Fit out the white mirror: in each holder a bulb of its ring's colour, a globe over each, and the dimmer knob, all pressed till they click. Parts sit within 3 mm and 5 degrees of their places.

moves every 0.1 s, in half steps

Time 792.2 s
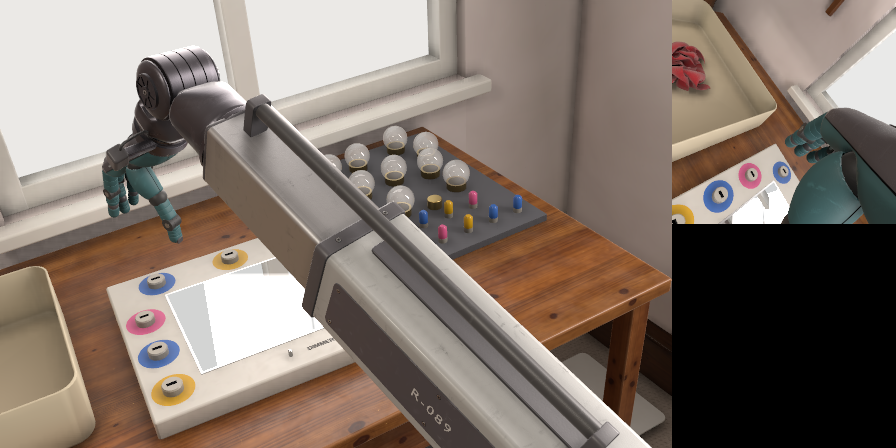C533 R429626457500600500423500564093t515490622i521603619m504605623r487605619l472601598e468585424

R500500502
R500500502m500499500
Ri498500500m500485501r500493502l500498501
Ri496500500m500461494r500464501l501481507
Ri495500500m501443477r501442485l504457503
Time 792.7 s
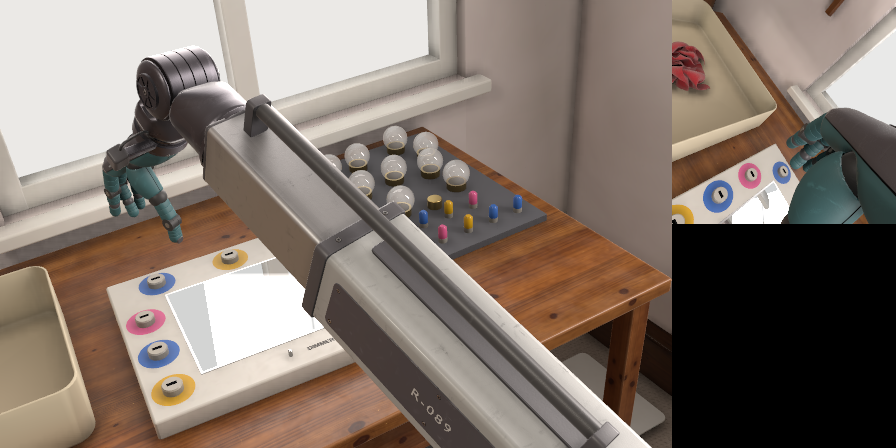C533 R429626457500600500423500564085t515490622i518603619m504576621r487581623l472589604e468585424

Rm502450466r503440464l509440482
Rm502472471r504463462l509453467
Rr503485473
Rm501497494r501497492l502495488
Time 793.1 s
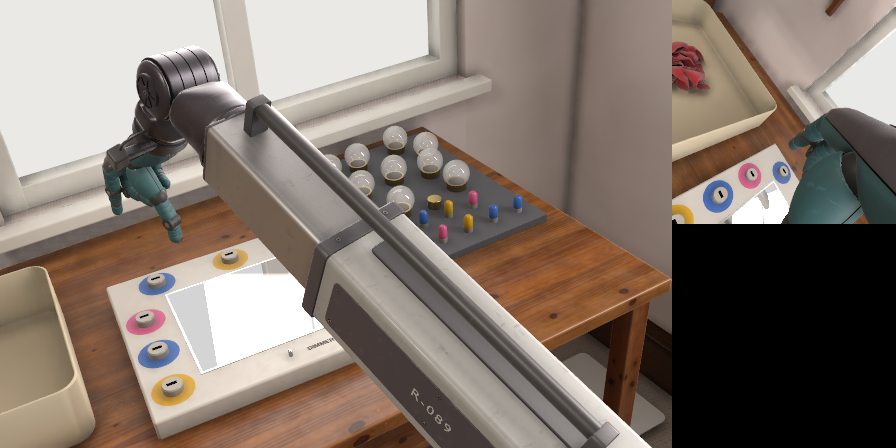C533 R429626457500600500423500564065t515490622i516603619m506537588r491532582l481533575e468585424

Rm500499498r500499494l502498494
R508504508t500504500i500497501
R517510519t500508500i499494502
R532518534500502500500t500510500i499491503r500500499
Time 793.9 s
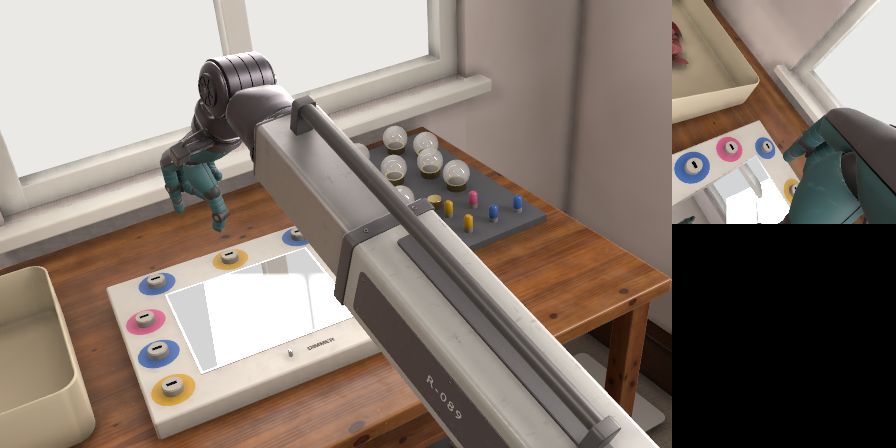C533 R445634472499600500426500567037t515509622i515586623m506536587r491531578l482532571e479591434

R572538572500510500500t500507500i500489501
R572538570500512498500t500506500i500489500
R572538570500512498500t500505500i500490500
R572538572502514500500t500505500
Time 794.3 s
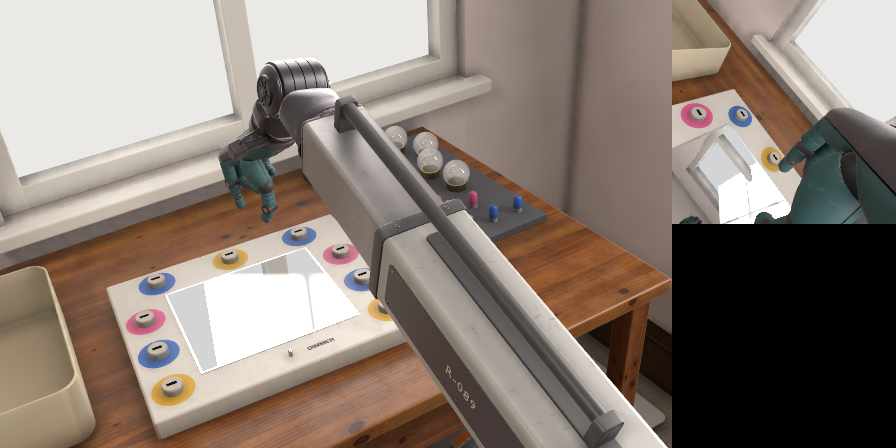C533 R460642487500600499432500573023t515517622i515572623m506536587r491531578l482532571e491598446

R572536572502514500500t500506500i500495500
R572538570500514498500t500507500
R572538570500514498500t500500499i500498500
R572538570502514498500t501510497i501486497m500499498r500499497l501500499
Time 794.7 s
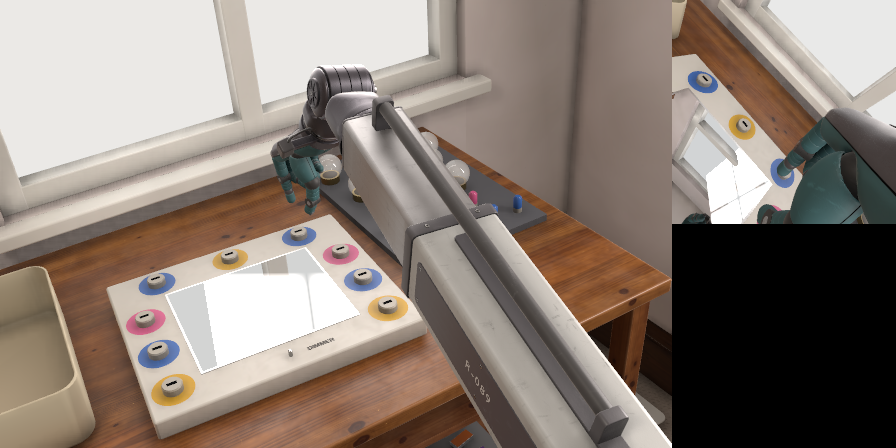C533 R474649500500600499439500579015t515522622i516569623m506536587r491531578l482532571e502604457

R572536570502512500500t500501500i499500500m500500499r500500499l500501500
R572538570500512500500i500502500
R572536572500512498500t500507499i501495499m500499498r500500498l501500499
R570538570500512498500t502519494i503481495m500498496r500499496l502499496
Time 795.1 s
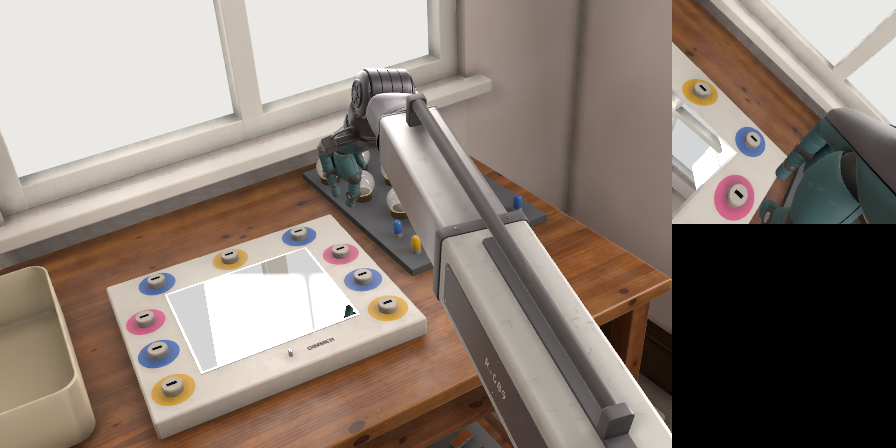C533 R492658517500600499447501585004t516529621i516561622m506536585r491531577l482532569e514611470

R570538570502510500500m500498496r500499496
R567540566502508500500t499493502i498512502m500501503r500500502l500501502
R561542559502506498500r500501503l500501502
R548540547l500501502
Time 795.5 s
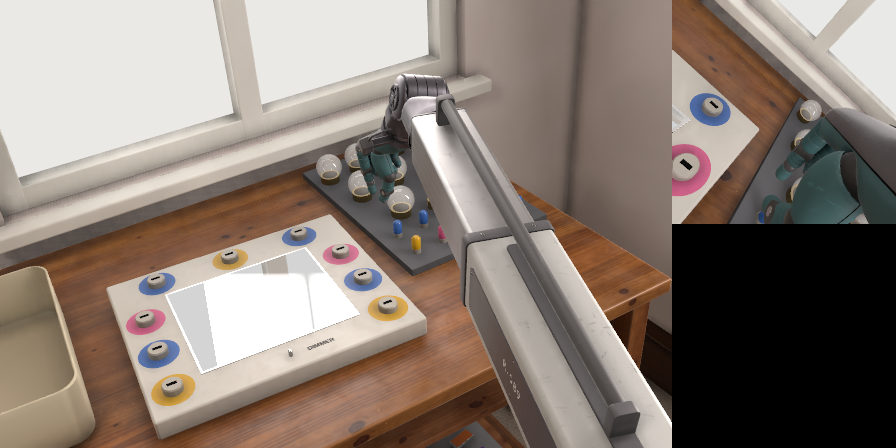C533 R506667530500600500451500587007t515528621i515566623m506536586r491531578l482532569e525618482

R534538534500502500500l500500502
R521532521500502500500
R509526511i500501500
R502514502
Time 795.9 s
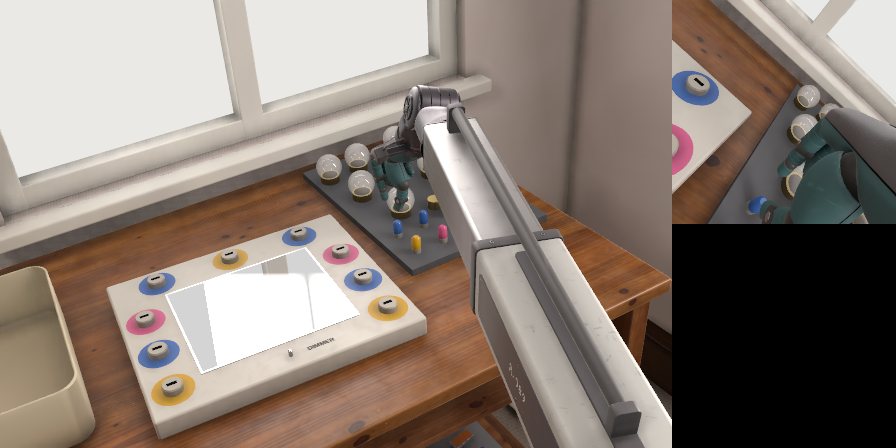C533 R510673534500600500452500588011t515526622i515569623m506536587r491532578l482532570e529624487

hold
R498500500
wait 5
R496500500
hold
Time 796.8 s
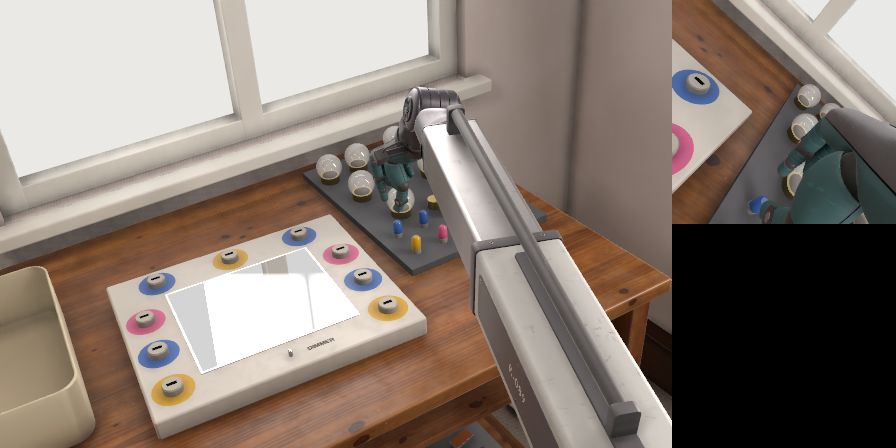C533 R510673534500600500452500588012t515526622i515569623m506536587r491532578l482532570e529625486

hold
R500502502
R510512509
R517524513
R513540511
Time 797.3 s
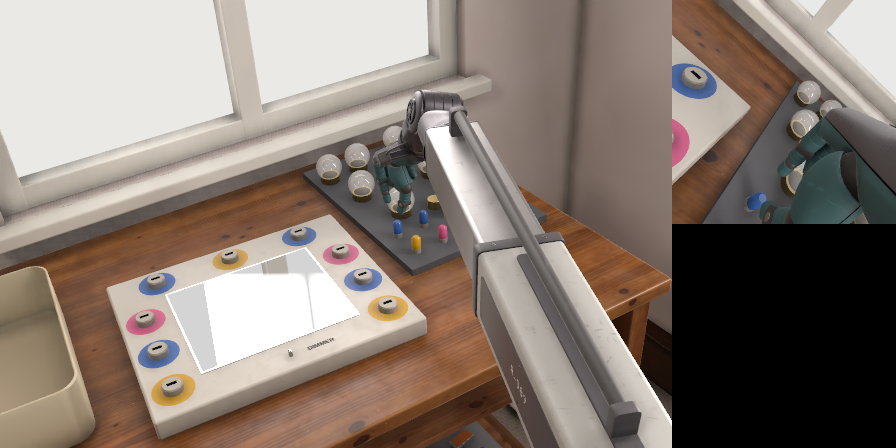C533 R512676536500600500452500588012t515526622i515569623m506536587r491532578l482532570e531627488

R506552504
R500548502
R500536500t500501500
R498522500t500505500i500496500
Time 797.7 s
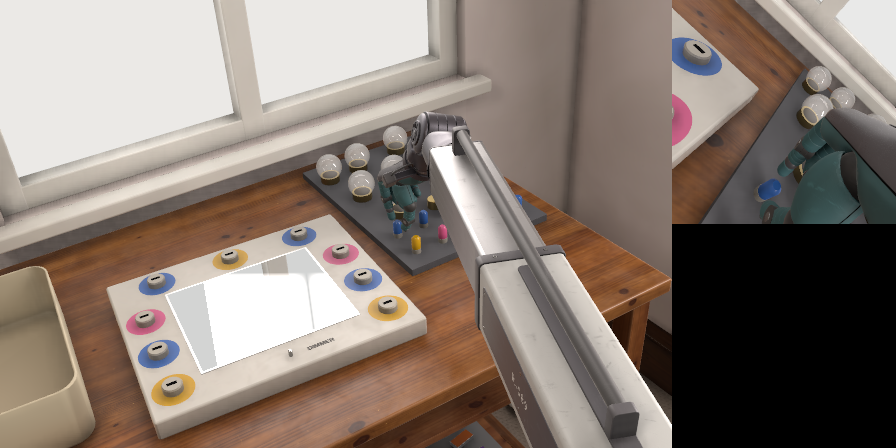C533 R513685536500600500452500588012t515526622i515569623m506536587r491532578l482532570e532635489

R498512500
R498506500t500504500
Rt500504500i500496499
Ri501495499
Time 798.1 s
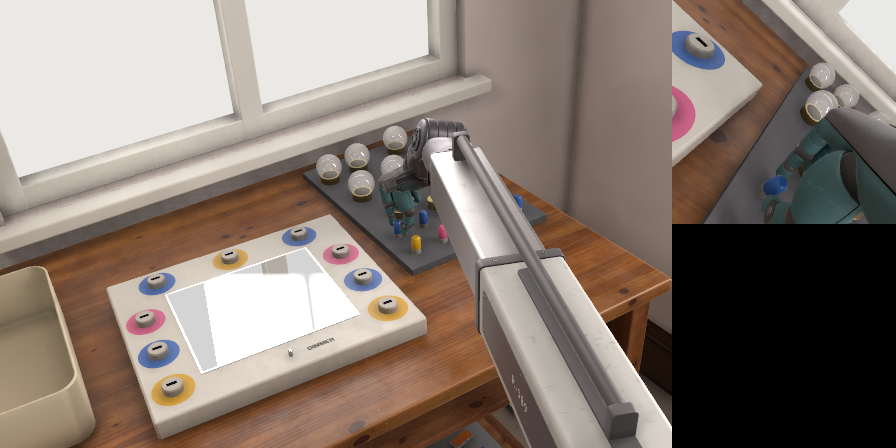C533 R513687536500600500452500588004t515531622i515564622m506536587r491532578l482532570e532637488

Rt500504500i500498500
Rt500504500i500502500
Rt500501500i499504501
R498502500t501505498i501498500m500499497r500499497l501500499
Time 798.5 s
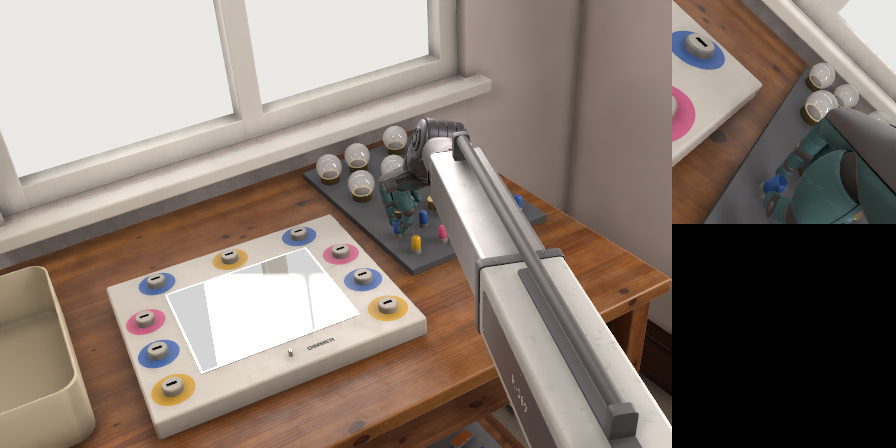C533 R513687536500600500452500588000t515535622i516564622m506536587r491532578l482532570e532637488

Rt501512496i501489498m500498496r500499496l502499496
Rt501512496i502488498m500498496r500499496
Rt501512496m500498496r500499496l502499496
Rt501513496i501490498m500498496r500499496l501499496
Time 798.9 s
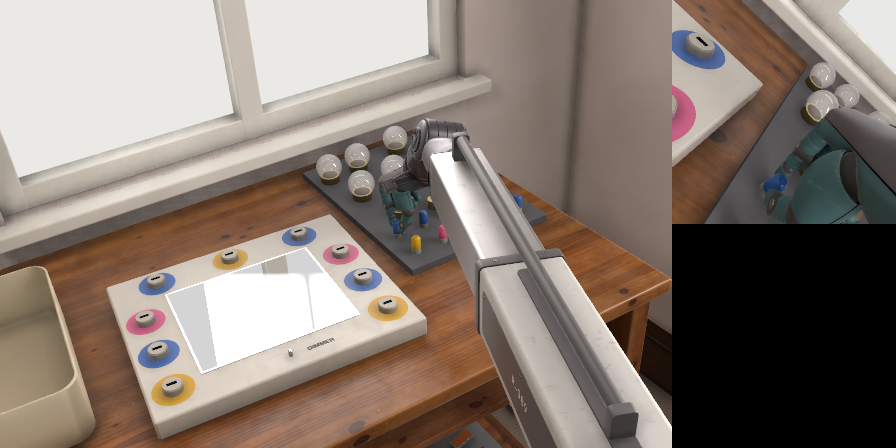C533 R513688536500600500452500588000t515537621i516562622m506534582r492530574l483531566e532637488

Rm500499496r500499496l501499496
Ri502489497m501499496r500499496l501500496
R498494500t502513495m501499496r500499496l501500497
R498484500t502513495i502488497m500499496r500499496l501500498
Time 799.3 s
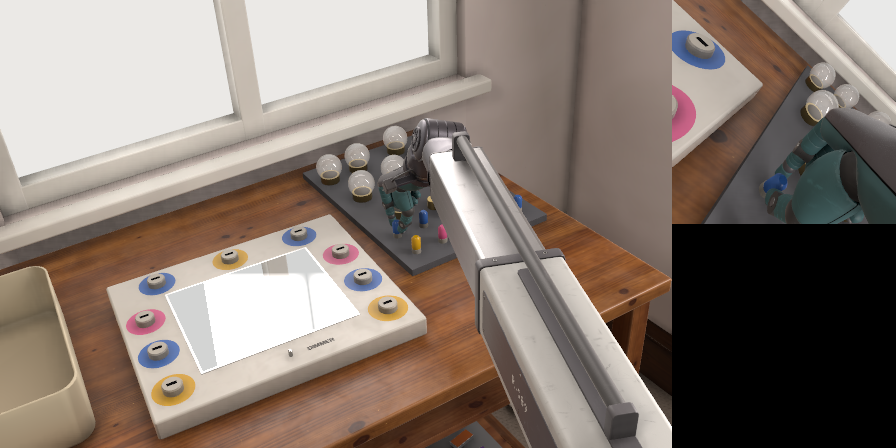C533 R513687536500600500452500588000t515537622i516563622m507533578r492529570l484530560e532637488

R492468500m500499496r500499496l500500498
R484456497i501487497m500499496r500500496
R464446490
R445444485m500500497r500500496l500501499
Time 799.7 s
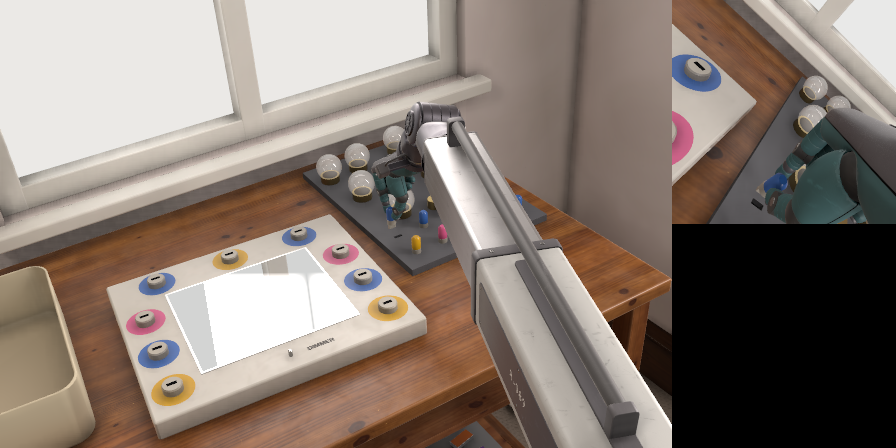C533 R509679535500600500452500588000t515538621i516562622m507531573r492529567l483530558e528629487

R423454480
R407468475500502500500
R399480473i502488497m500501498
R397486473498502502500
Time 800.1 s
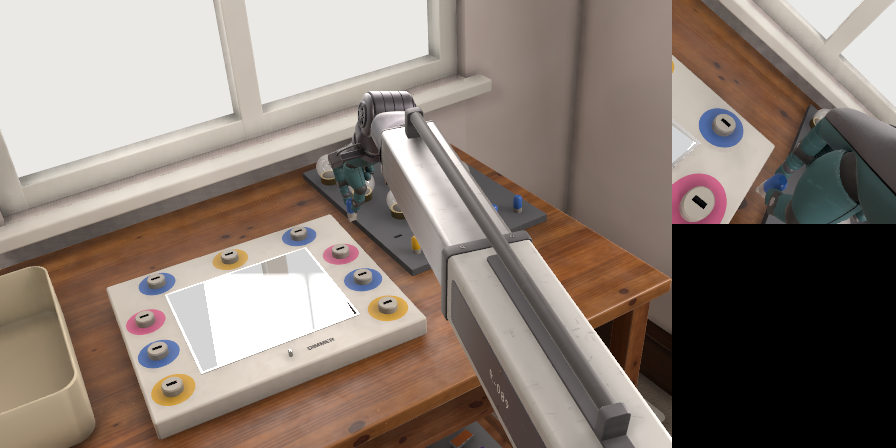C533 R494671531500600500453500588000t515537622i516562622m507532571r492528564l483531557e512623483

R397490473
R397492473498502502500
R399492475
R399492475498502502500
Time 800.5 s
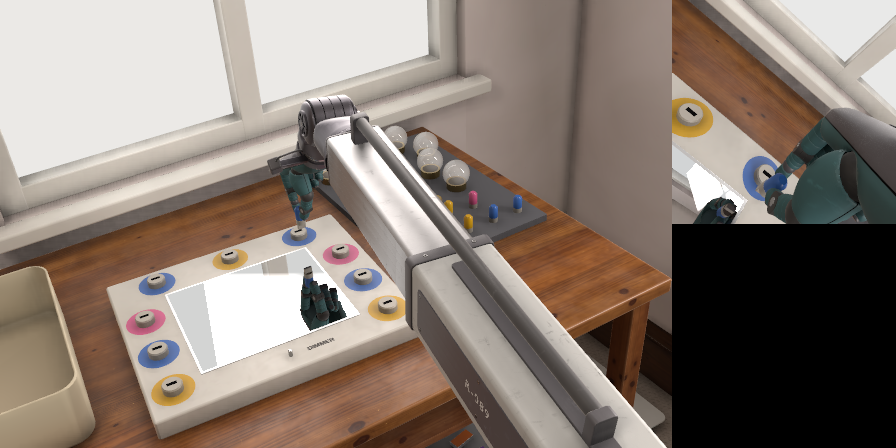C533 R469669525499600499454501589000t515538622i516563622m507533570r492528564l483531557e494621478

R399492473
R397492473500502502500
R397492473500502502500
R399492473498502502500
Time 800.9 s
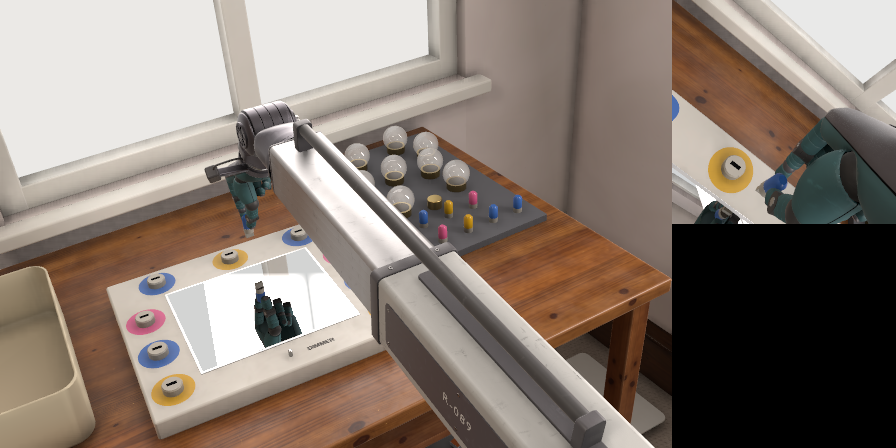C533 R447667519498600498456501590000t515538622i516563622m507533570r492528564l483531557e475619474

R401492473
R399492475
R399496475500502502500
R401504475
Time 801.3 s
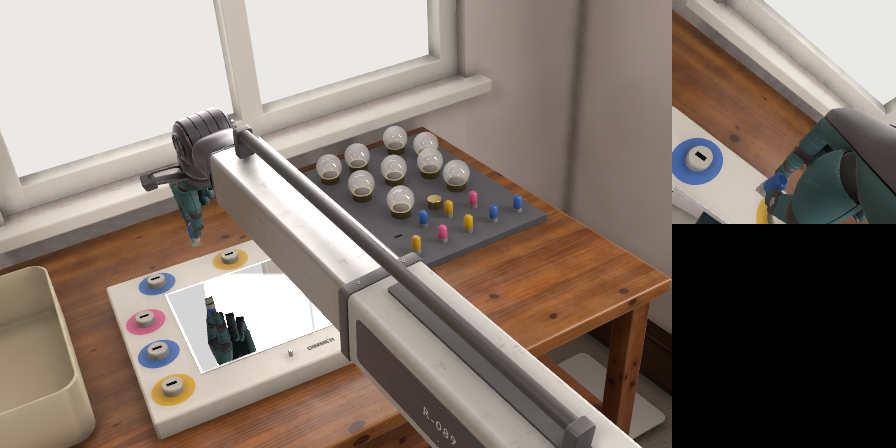C533 R426666513498600497457502590000t515538622i516563622m507533570r492528564l483531557e456618470

R415516478
R433526482
R457532488
R478532495
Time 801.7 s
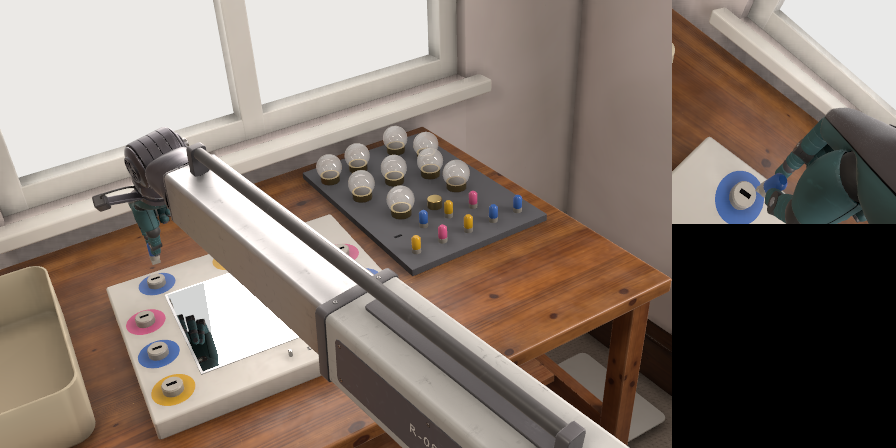C533 R411671509497600497457501590000t515538622i516563622m507533570r492528564l483531557e443622467

R492522498
R498512500
R500506500
hold
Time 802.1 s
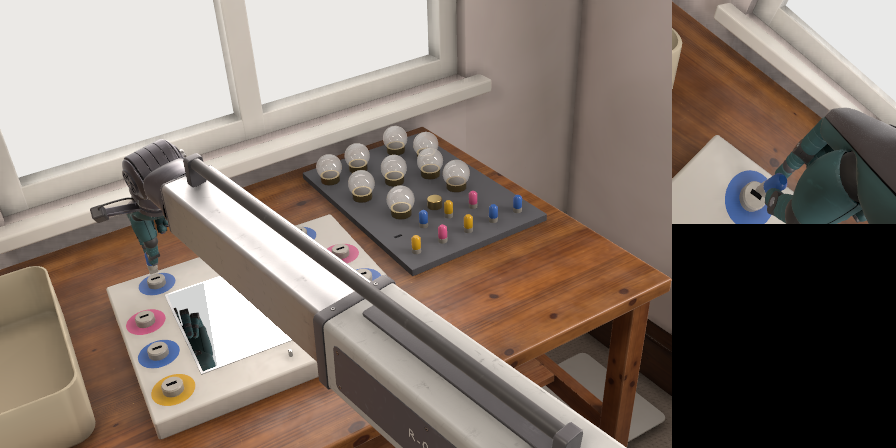C533 R410674509497600497457501590000t515538622i516563622m507533570r492528564l483531557e442625466

hold
hold
hold
hold
R502500500
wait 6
R498502502500502500500t503513495
R498506500502504500500
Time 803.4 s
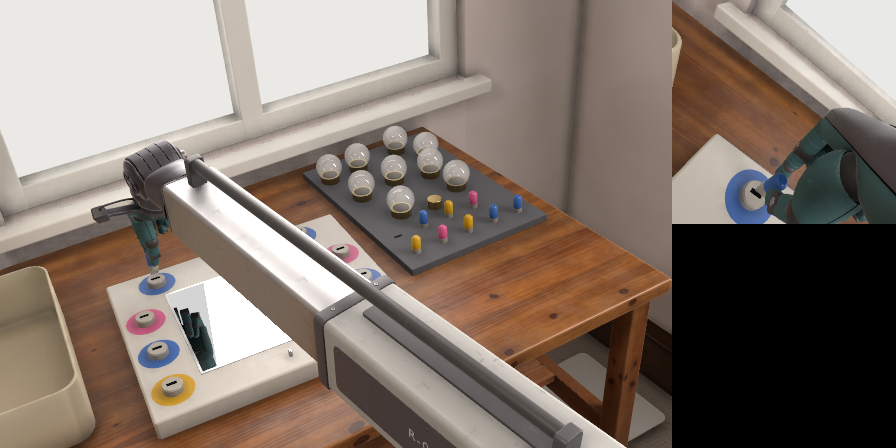C533 R410674509497600497457501590000t515538622i516563622m507533570r492528564l483531557e442625466

R498508500502504498500
R498506500
hold
hold
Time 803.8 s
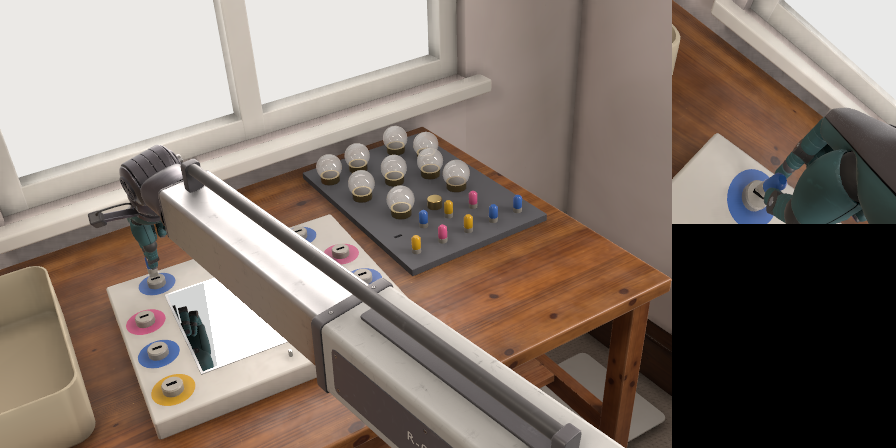C533 R410676509498600498459501591000t516537622i516563622m507533570r492528564l483531557e441627466

hold
R502502500500498500500
R502504498500494500500
R502506500
R500504502
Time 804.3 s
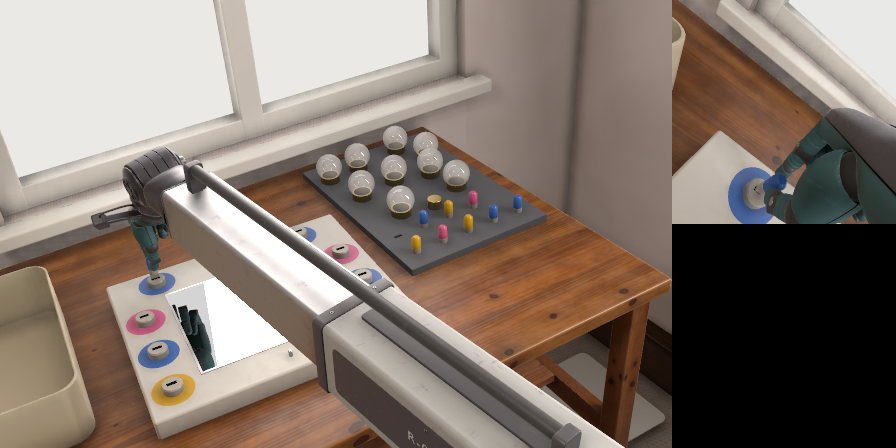C533 R410677508498600498457501590000t516537622i516563622m507533570r492528564l483531557e442627466

R500504502
R500504502
R500506502
R500506500
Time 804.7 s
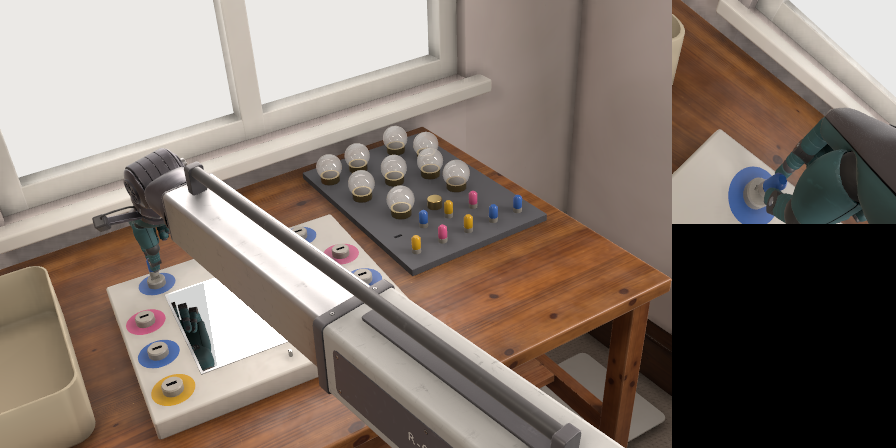C533 R410677509498600498457501590000t516537622i516563622m507533570r492528564l483531557e442628466

R500504500
hold
Rt501514494
hold
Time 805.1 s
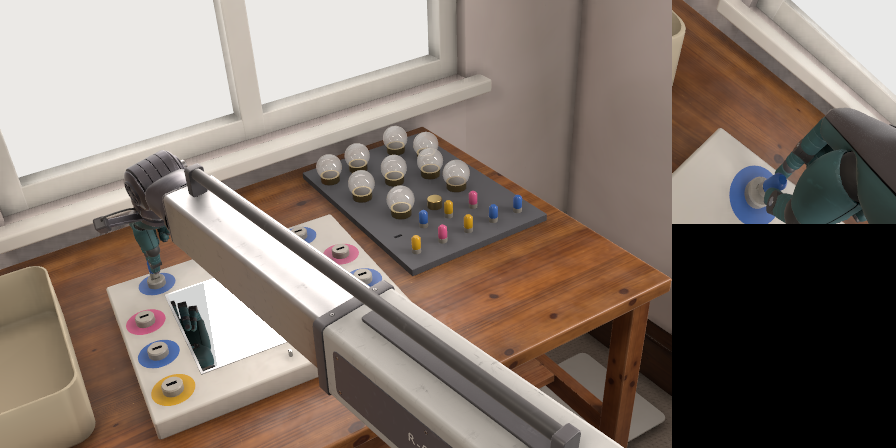C533 R410678509498600498457501590000t516538622i516563622m507533570r492528564l483531557e442629466

hold
R500502500
R500506500t501510497i501490498
R500506500t500503499i500497499r500500499
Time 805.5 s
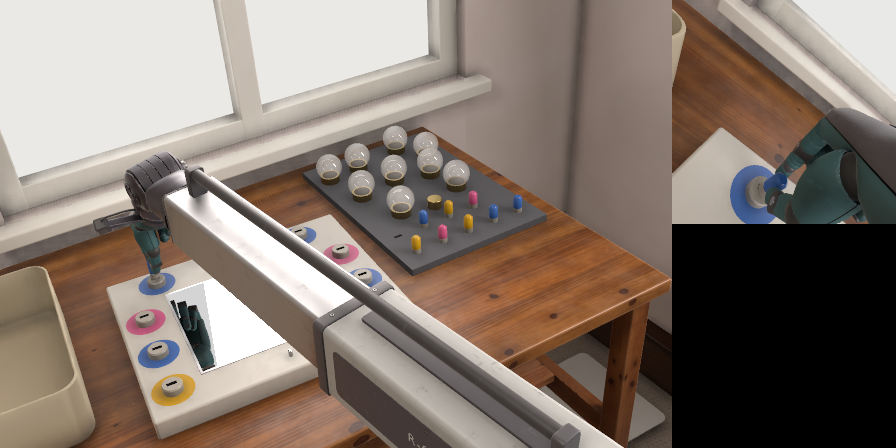C533 R410679509498600498457501590000t516538621i516563622m507533570r492528564l483531557e442629466

R500504500t500499500i501500500r500500499
Ri500501500r499500500
R500498500t500499500r499500500
R500492500i499501500r500500499
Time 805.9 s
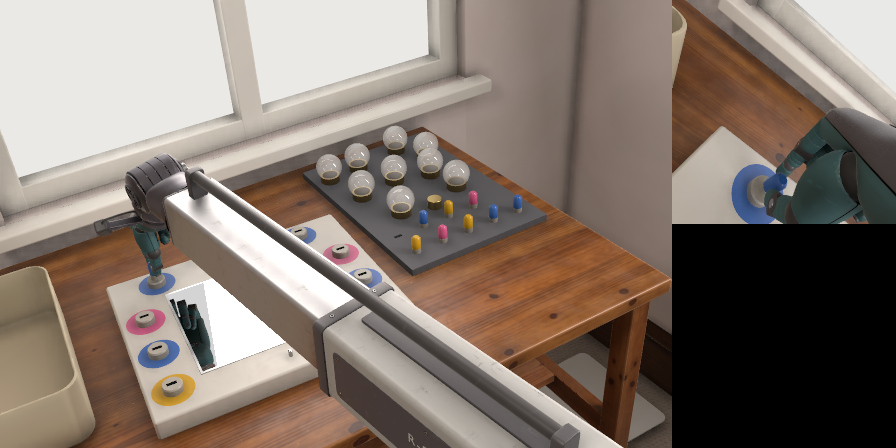C533 R410679509498600498457501590000t515536622i516565623m507533570r492528565l483531557e442630466

R500486500t500497499i500503500r500500499
R500476502t500492500i500506501m500500504r500500503l500500504
R498470506502500500500t500491500m500501507r500501507l500500505
R493476518506500502500i500502500m499502512r500501505l500501509
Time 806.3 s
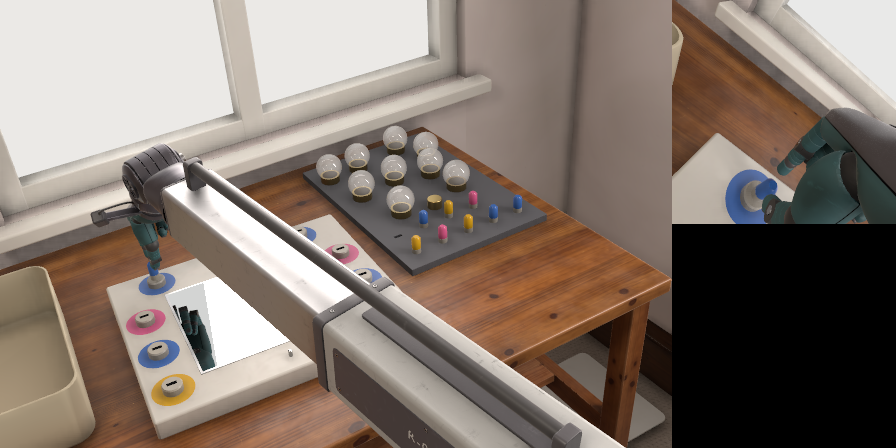C533 R410675509498600499457500590007t515530621i516571623m507533573r492529568l482531560e442626466

R488486529510500505500m499502507r500501503l500501506
R491500528508500504500i500498500m500502506r499502506l500501505
R493510518504500502500i499499500m500501503r499502506
R498516506m500501503r500501503
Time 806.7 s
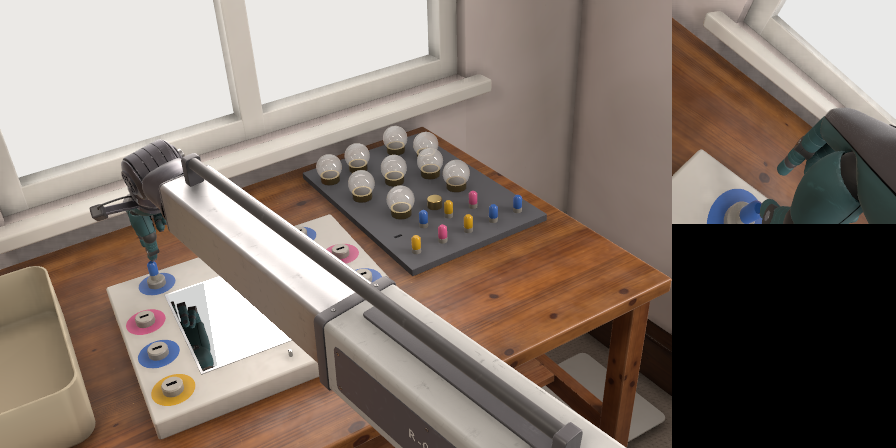C533 R408674514495600503457495590010t515527621i515569623m507535582r491531576l482532566e441626469

R502520498502500500500m500501504r500500502l500501504
R504526494t500498501m500501503r500500501
R504530496t499496502
R502532498t499494503m500501501
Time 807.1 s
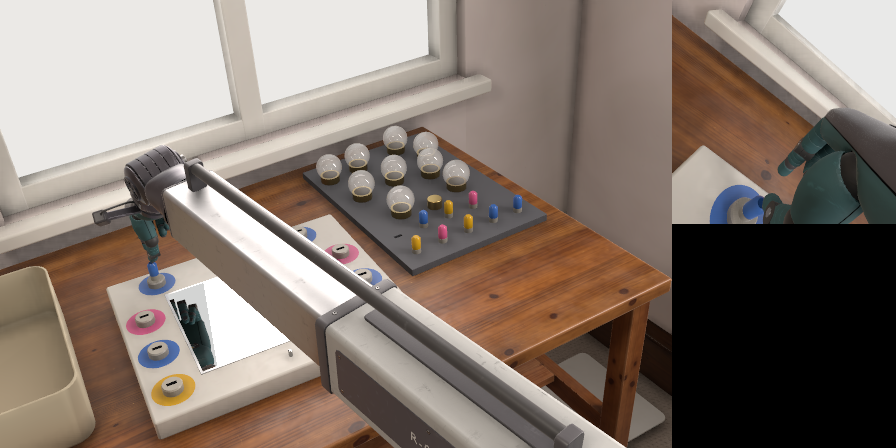C533 R409675513495600504457494590006t516532619i515569623m506536586r491531578l482532570e441628468

R500532500t498492504l500500501
R498532502t497489505m500500501
Rt497487505
Rt497485506
Rt497484506
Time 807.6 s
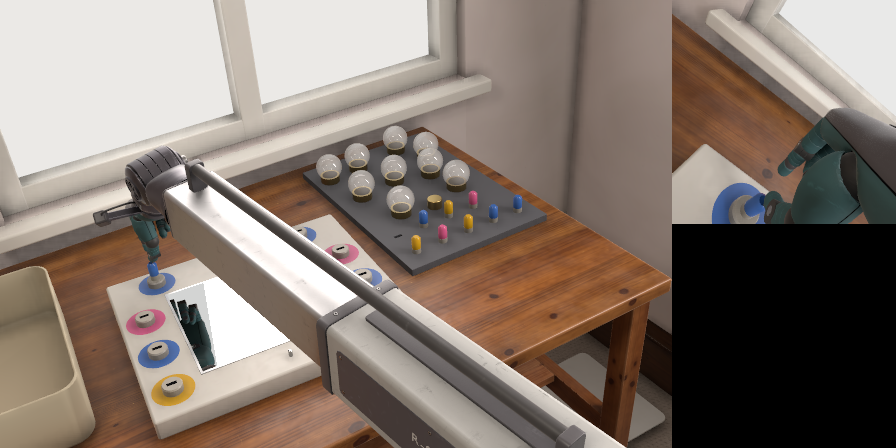C533 R409675513495600504457494590005t516533619i515569623m506536587r491531578l482532570e441628468

R500530504t497483506
R498522506t497481506
R496512508t497480505
R496500508t497480504
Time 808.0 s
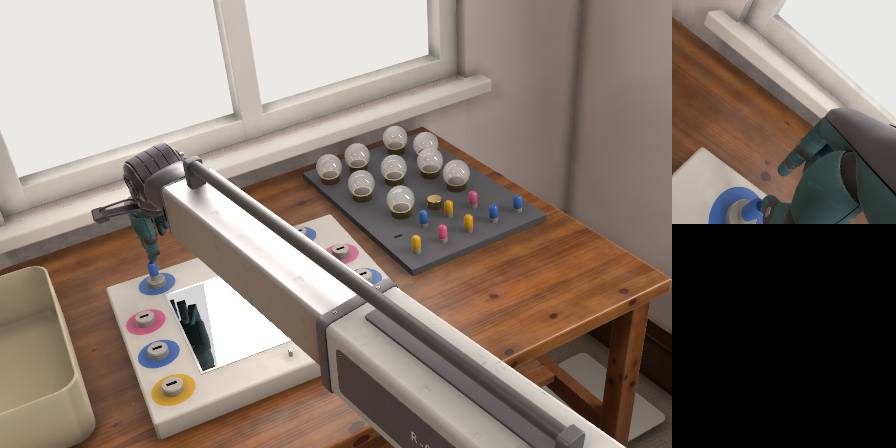C533 R408674514495600503457495590009t516529622i515569623m506536587r491531578l482532570e441627469

R500488506t497482503
R520476503t497485502
R542468502t500505499
R568476506t502512497
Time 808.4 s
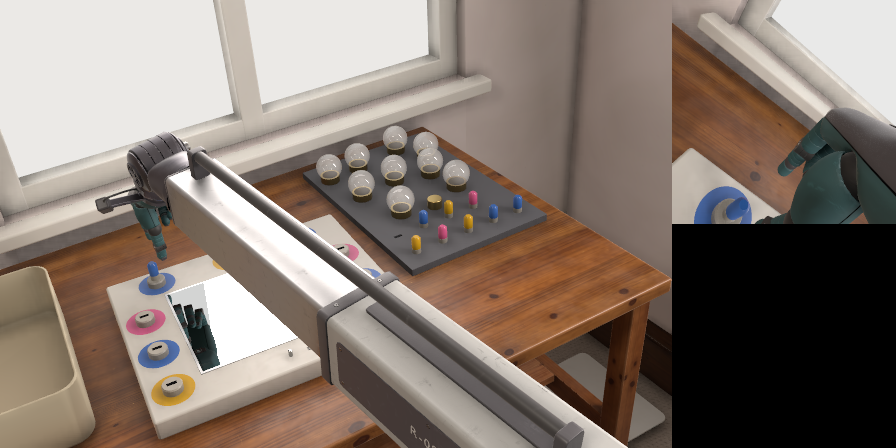C533 R412670515495600504457494590024t513513625i515569623m506536587r491531578l482532570e444623469

R588486509t502512497
R602494507498500500500t501507498
R608500508498500498500
R608502510
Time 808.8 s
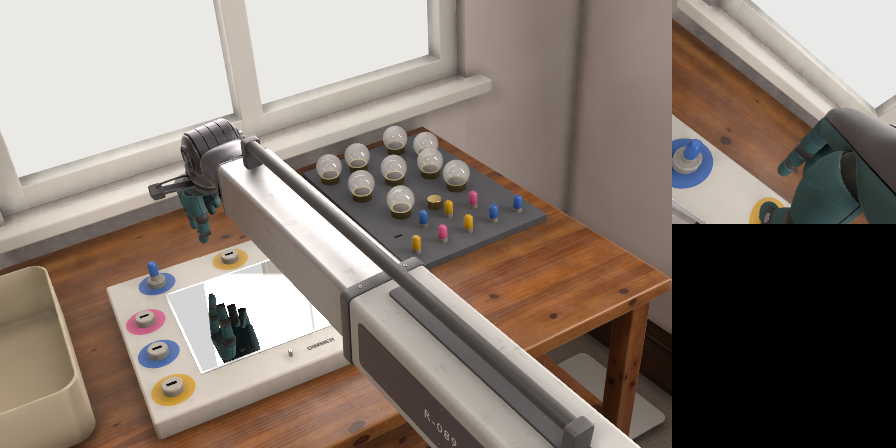C533 R430668516495600504457494590013t515525622i515569623m506536587r491531578l482532570e463622469

R608504510498498498500
R608504510
R608504510498500496500
R608502508498500496500
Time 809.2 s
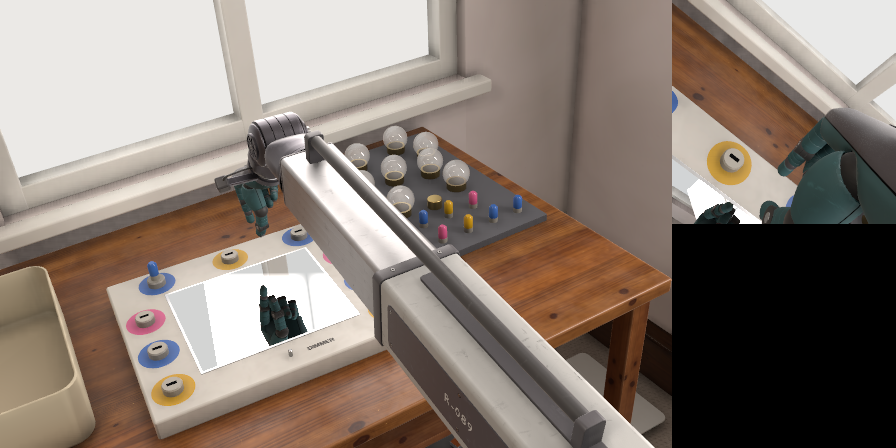C533 R456669518497600503456496590012t515526622i515569623m506536587r491531578l482532570e483622471

R608502508
R608504510498498498500
R608504510
R608504510498500496500
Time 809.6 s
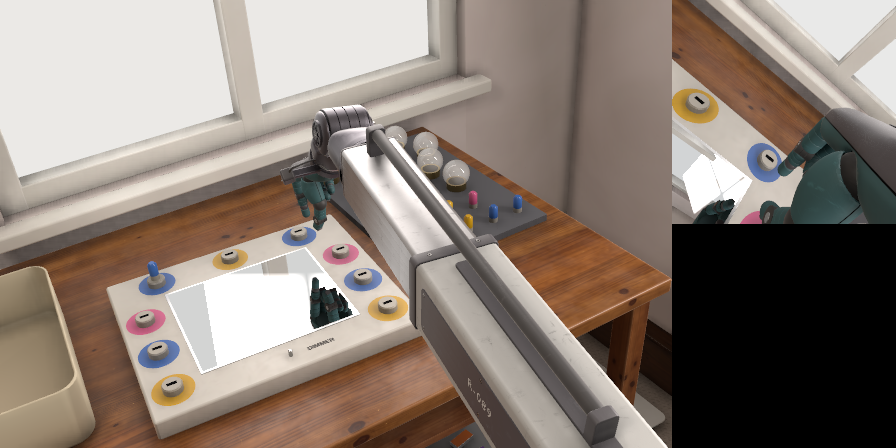C533 R479669520498600502455497589012t515526622i515569623m506536587r491531578l482532570e503622472

R608502508498500496500
R608504510
R606506510498500498500
R598510507
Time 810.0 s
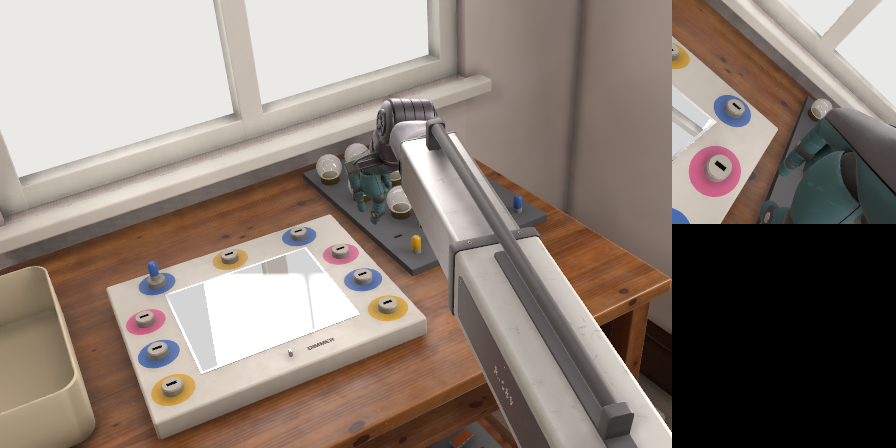C533 R503670522499600501455499589012t515526622i515569623m506536587r491531578l482532570e523622473

R586514507498500498500
R568518506
R550522505
R528522503
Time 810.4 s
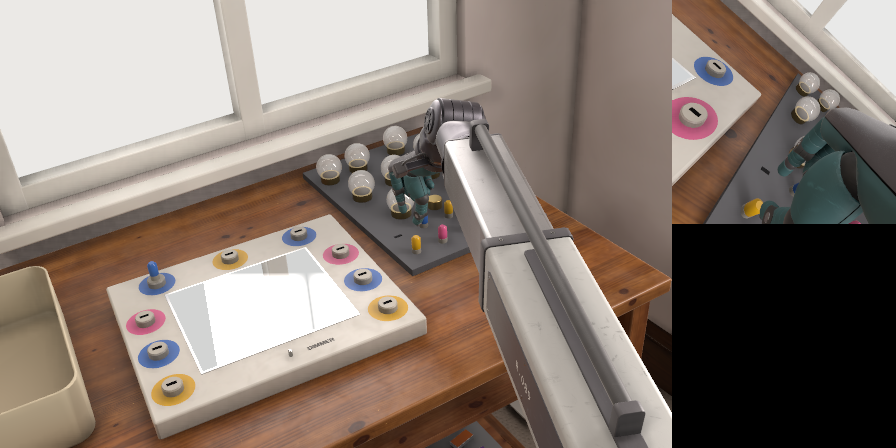C533 R518674523500600500455500589012t515526622i515569623m506536587r491531578l482532570e536625474

R512520503
hold
R498504500
hold
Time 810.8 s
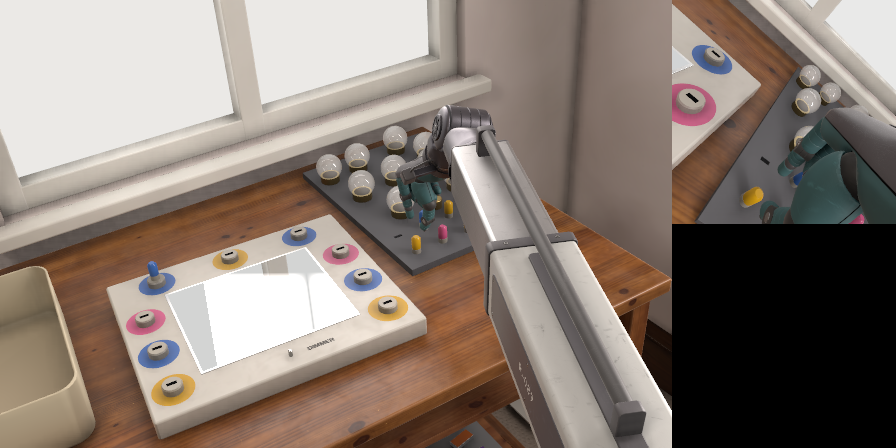C533 R520677523500600500455500589012t515526622i515569623m506536587r491531578l482532570e537628475

R498500500
hold
hold
hold
R496500500
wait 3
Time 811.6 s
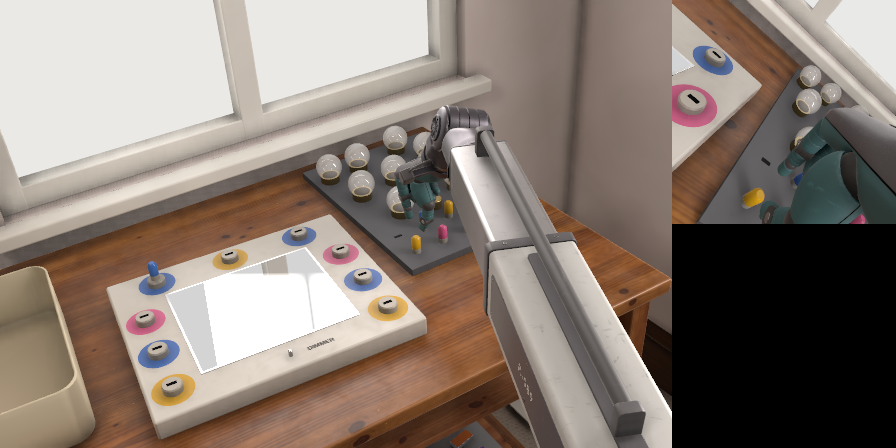C533 R520677523500600500455500589012t515526622i515569623m506536587r491531578l482532570e537628474

R500512500
R500526500
R498534500
R498536500
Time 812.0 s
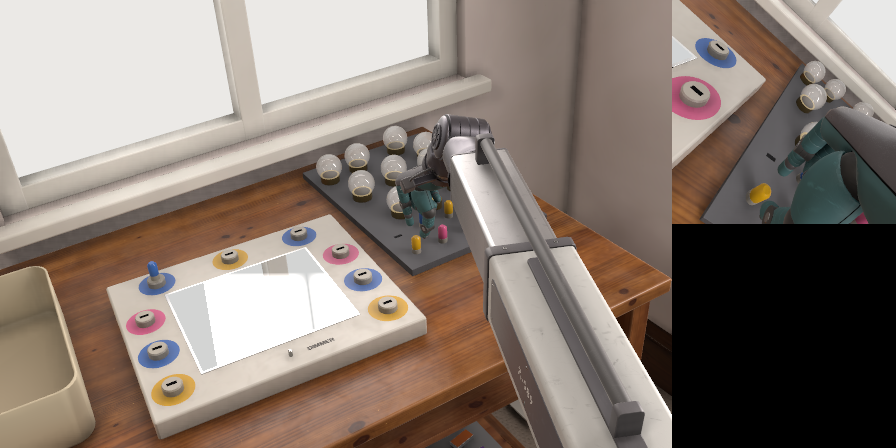C533 R520680523500600500455500589012t515526622i515569623m506536587r491531578l482532570e537631474

R498534500
R498526500t500501500i500496500
R498516502t500504500i501493499
R498508502500498500500t500505500
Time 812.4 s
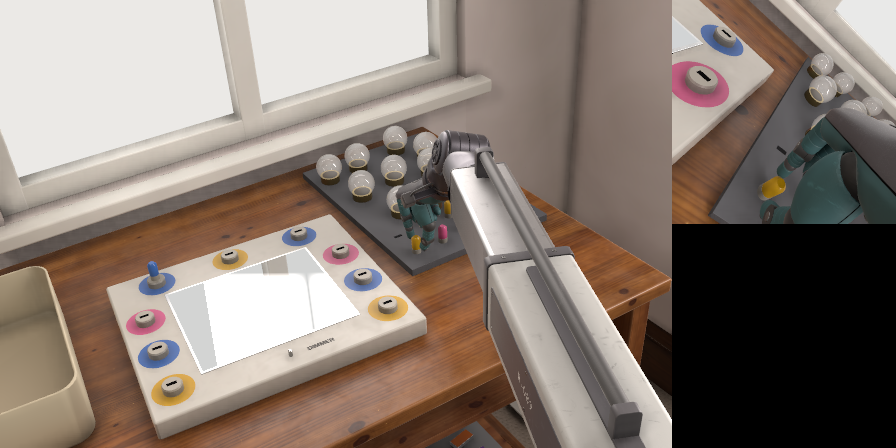C533 R520687523500600500455500589009t515527622i515566623m506536587r491531578l482532570e537636474

R498504500t500505500
Rt500505500i500501500
Rt500505500
Rt500505500
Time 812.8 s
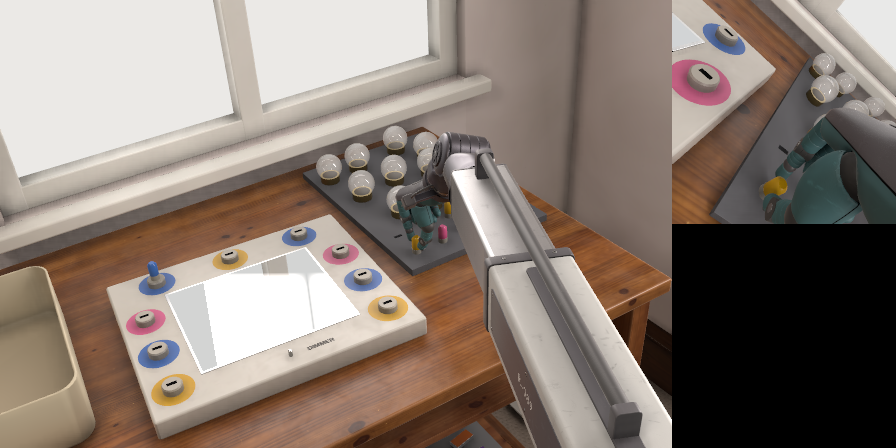C533 R520687523500600500454500589002t515533622i516564622m506536587r491531578l482532570e537637475

Rt500504500i500502501
Rt500505500i499503501
R500502500t501503498i500501500m500500499
Rt501507497i501495499m500499496r500499497l501500498
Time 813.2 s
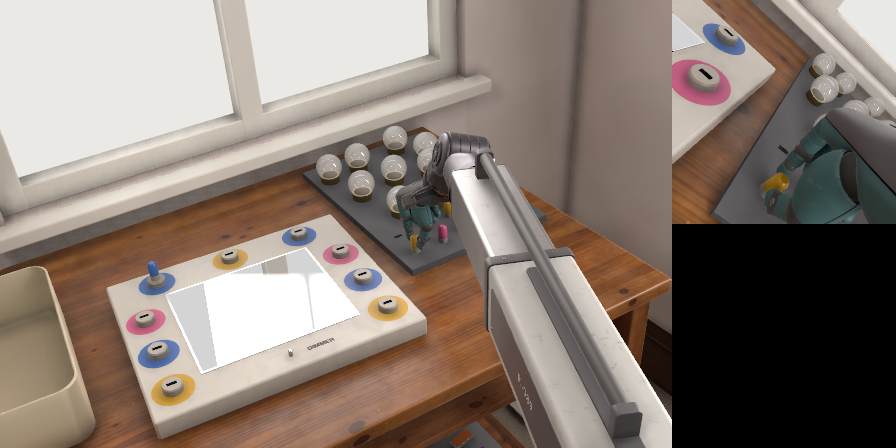C533 R520687523500600500454500589000t515538622i515567623m506536587r491531578l482532570e537637475

Rt502511495i502489498m500498496r500499496l501499496
Rt501508497i501491499m500498496r500499496l502499496
Rt501508497m500498496r500499496l502499496
Rt501509497i501490498m500498496r500499496l501500496
